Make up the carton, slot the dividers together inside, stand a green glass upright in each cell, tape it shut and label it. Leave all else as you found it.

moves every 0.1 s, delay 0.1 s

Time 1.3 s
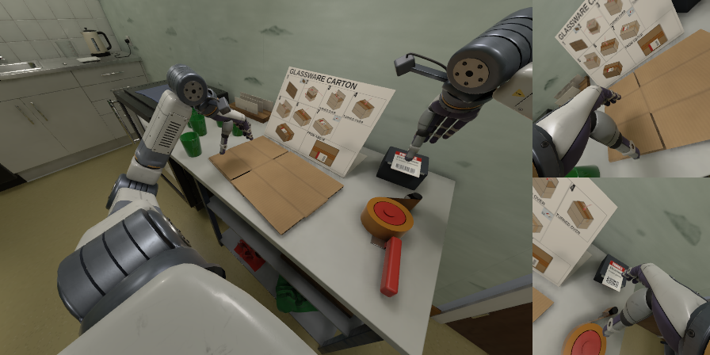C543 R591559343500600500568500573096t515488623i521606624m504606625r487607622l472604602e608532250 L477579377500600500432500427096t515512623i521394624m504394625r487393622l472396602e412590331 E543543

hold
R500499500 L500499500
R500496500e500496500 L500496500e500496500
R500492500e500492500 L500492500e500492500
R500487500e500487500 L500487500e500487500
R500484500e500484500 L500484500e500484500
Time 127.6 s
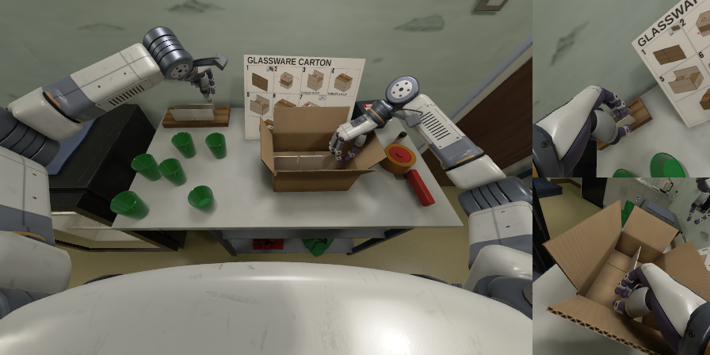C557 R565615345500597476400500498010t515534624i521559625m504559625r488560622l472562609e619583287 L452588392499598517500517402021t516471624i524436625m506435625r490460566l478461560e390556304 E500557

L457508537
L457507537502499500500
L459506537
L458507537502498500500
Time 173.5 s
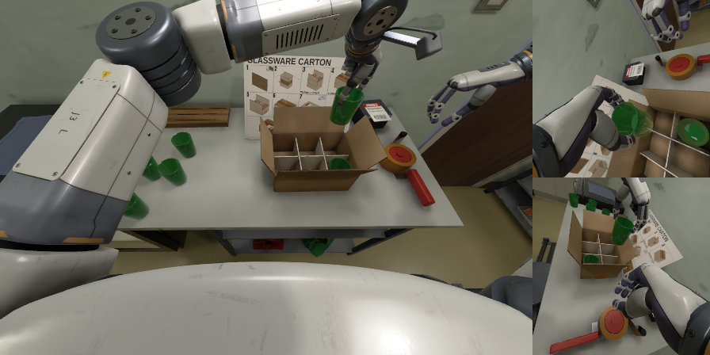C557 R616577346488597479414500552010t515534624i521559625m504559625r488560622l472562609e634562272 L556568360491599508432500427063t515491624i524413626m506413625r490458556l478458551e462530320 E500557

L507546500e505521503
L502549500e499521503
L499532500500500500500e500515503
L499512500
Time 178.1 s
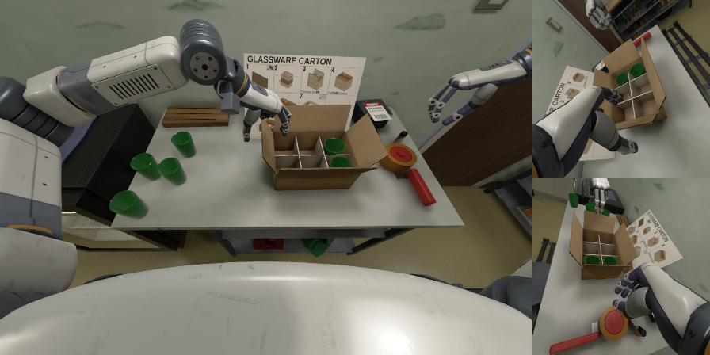C557 R616577346487597479414500552010t515534624i521559625m504559625r488560622l472562609e634562272 L498583338498600503404499472086t515504624i524402626m506403625r490459566l478461559e400549312 E500557

L446502482498512499500
L446505483498511500500
L446509484498510500500
L446512485499508500500
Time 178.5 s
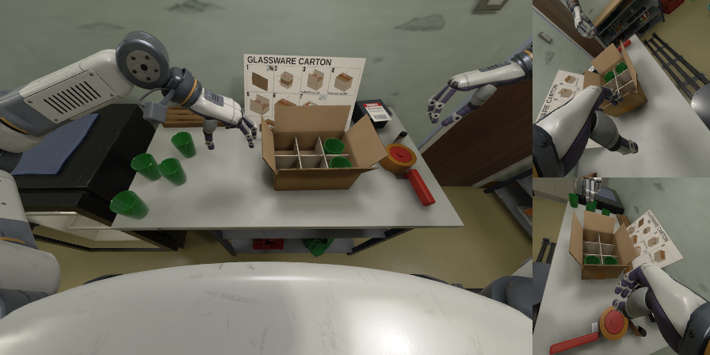C557 R616577346487597479414500552010t515534624i521559625m504559625r488560622l472562609e634562272 L479584331500600501401500486087t515504624i524402626m506402625r490459566l478461559e382552297 E500557

L446514484499506500500e469503453
L447515484499506501500e473500453
L447516484499506501500t500502500i500498500m500497500
L447515485500506501500
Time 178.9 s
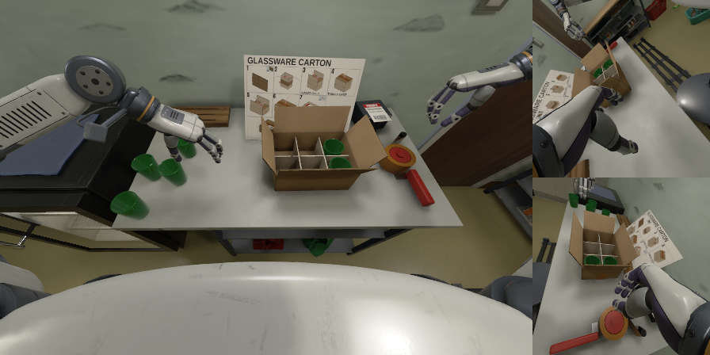C557 R616578346487597479414500552010t515534624i521559625m504559625r488560622l472562609e635563272 L454591324500600500400500498087t515504624i524402626m506402625r490459566l478461559e369556278 E500557

L447515485500505500500t500502500m500498500
L447514485500505500500
L447515485500506501500
L447515485500506501500
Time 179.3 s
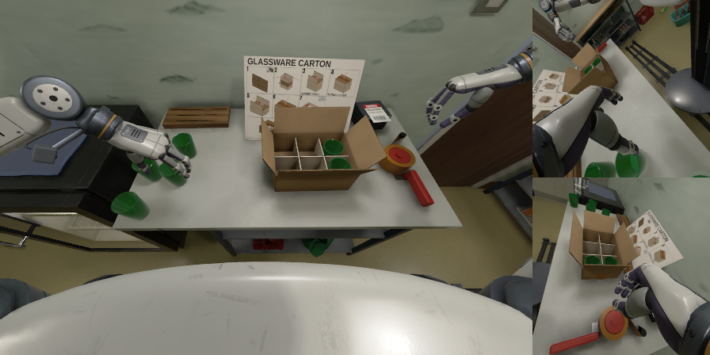C557 R616579346487597479414500552010t515534624i521559625m504559625r488560622l472562609e635562272 L433597318501600500400501505091t515507624i524400626m506400625r490459566l478461559e362554259 E500557

L447515485499506500500
L447515485499506500500e497494469
L447515485500506501500e499495475
L447515484500506501500e499494477
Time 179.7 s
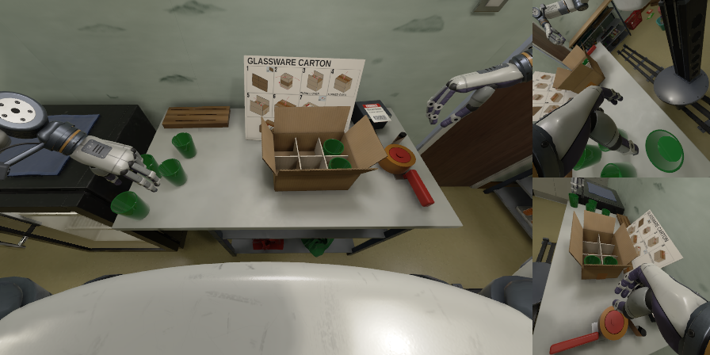C557 R616578346487597479414500552010t515534624i521559625m504559625r488560622l472562609e635562272 L411603312501600500401501513091t515507624i524400626m506400625r490459566l478461559e360549245 E500557

L458511487e499494484
L479505494500502500500e500498493
L495501499e500501499
L501500501500501501500
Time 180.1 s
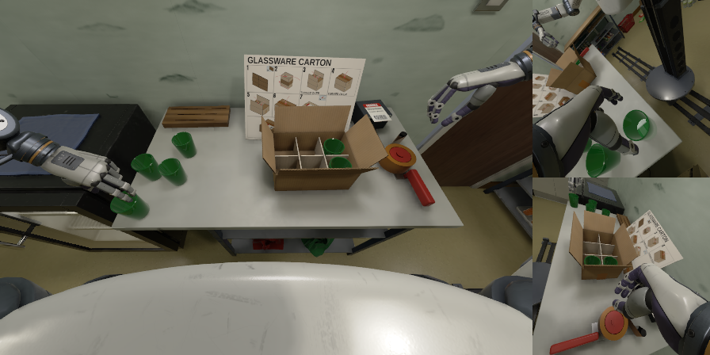C557 R616577346488597479414500552010t515534624i521559625m504559625r488560622l472562609e635562272 L397606308501600500402501518091t515507624i524400626m506400625r490459566l478461559e360547238 E500557

hold
hold
L499515500
L498529500t500496500i500504500m500504500
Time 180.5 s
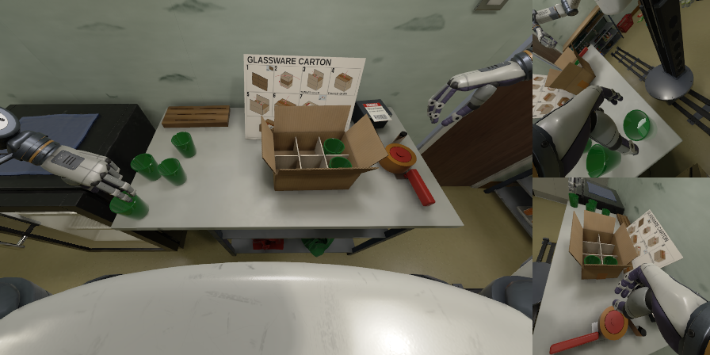C557 R616577346488597479414500552010t515534624i521559625m504559625r488560622l472562609e634562272 L397606308500600500402500519091t515507624i524400626m506400625r490459566l478461559e359547238 E500557

L499534500t500493501i499502500m500503500r500500499
L499528501t500497500i500503500m500503500r500501500
L500517500t500493501i500503500m500503500r500500499
L500506500t500501500i500499500m500501500r500500501
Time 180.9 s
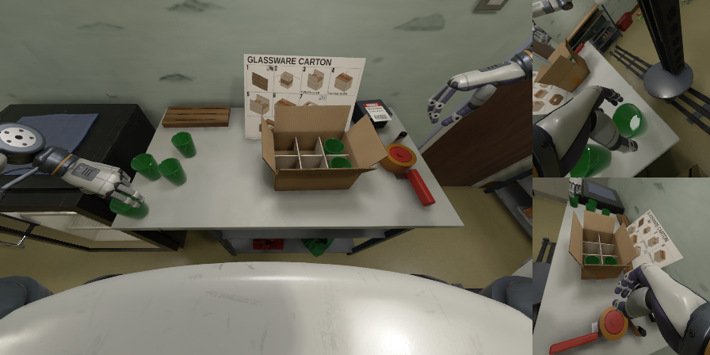C557 R616577346488597479414500552010t515534624i521559625m504559625r488560622l472562609e634562272 L397618308500600500402500519083t515502625i524403626m506403625r490460566l478461559e359548240 E500557

Li500500499
Lt500497499i500505500m500506500
Lt500491500i500511500m500512500
Lt500490500i500512500m500512500
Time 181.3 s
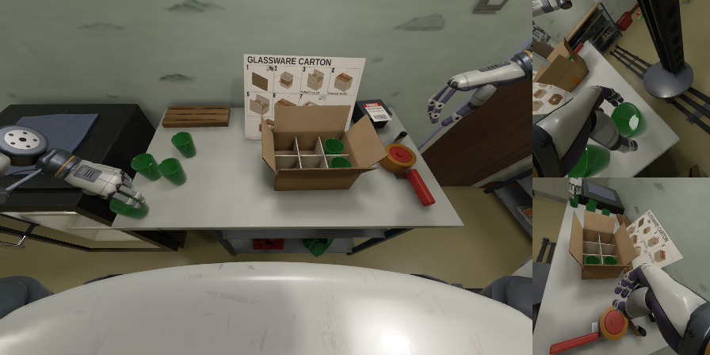C557 R616577346488597479414500552010t515534624i521559625m504559625r488560622l472562609e634562272 L397619308500600500402500519076t515499625i524407625m506407625r490460566l478461559e359549240 E500557

Lt500498500i500502500m500501500r500500499
Lt500493500i500502500m500500499r500500498l501500499
Lt501484499i499505500m500504499r500500497l501500497
L500496500t501479499i499509500m500508499r500500497
L500477500t501481499i499510500r500500497l501500497
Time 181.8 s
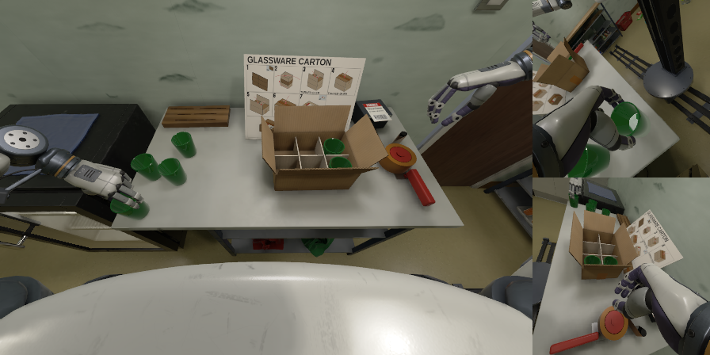C557 R616577346488597479414500552010t515534624i521559625m504559625r488560622l472562609e634562272 L397619308500600500402500519065t515492625i524412625m506413625r490460564l479461558e359549240 E500557

L501455500t501479498i499515499m500512498r500500497l500500498
L503444501500499500500r500500497l500500498
L507444501500498500500r500500497l500500498
L515453504500496500500t501478498i499513500m500511499r500500497l500499498
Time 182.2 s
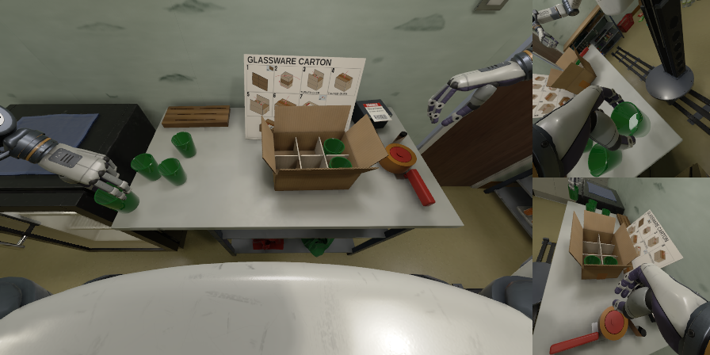C557 R616577346488597479414500552010t515534624i521559625m504559625r488560622l472562609e634562272 L397604308500600500402500518063t515492625i524413625m506414625r490460561l479461555e360547238 E500557

L526462508500494500500
L539472512499491500500m500510499r500499498l500499498
L548479514499488500500
L554482516500487499500
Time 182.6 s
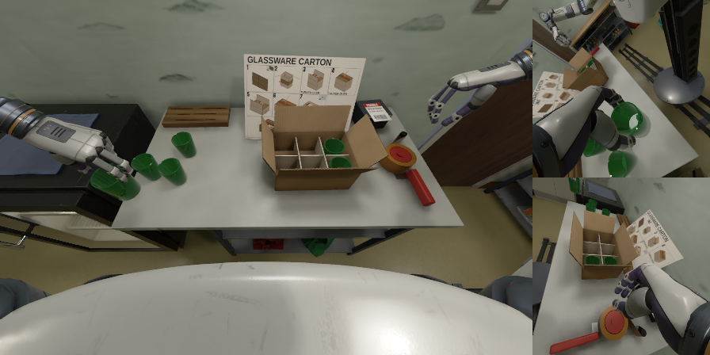C557 R616577346488597479414500552010t515534624i521559625m504559625r488560622l472562609e635562272 L410587312499600500400499508063t515493625i524413626m506415625r491459558l479460552e360548240 E500557

L554483516500487499500r499499499l500499499
L554483516500486499500e503504534
Re501498499 L554483515500486500500e506501537
L553483515500487500500r500499499
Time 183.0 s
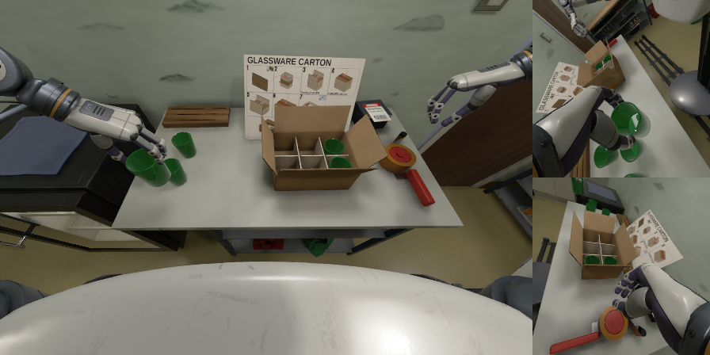C557 R616578346488597479414500552010t515534624i521559625m504559625r488560622l472562609e635562272 L431581318500600500401500489063t515493625i524413626m506415625r490459557l478459551e361551253 E500557

L553483515501487500500
L554482516500486499500
L553482515500486499500
L552483515500487499500
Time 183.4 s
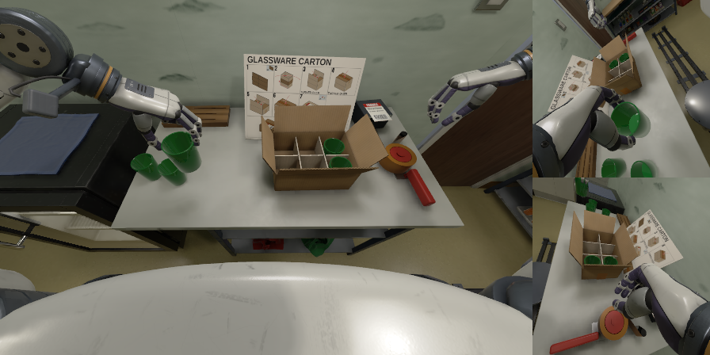C557 R616577346488597479414500552010t515534624i521559625m504559625r488560622l472562609e635561272 L453573324499600500404499470063t515493625i524413626m506415625r490458556l478459551e366550272 E500557

L554483515500487499500
L555484515500487500500
L554487513501487500500
L556492510501489500500e540483542
